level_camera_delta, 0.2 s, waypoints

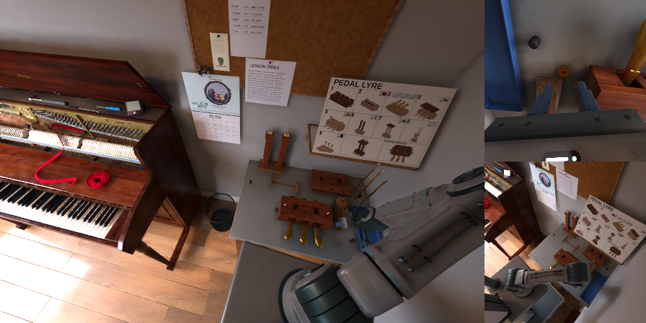R 500 853 319, -1 96 27, -100 0 -4, 42. Base. Camera 920, 0 76 65, 100 0 0

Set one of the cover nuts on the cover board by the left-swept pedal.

R500505500500500500500
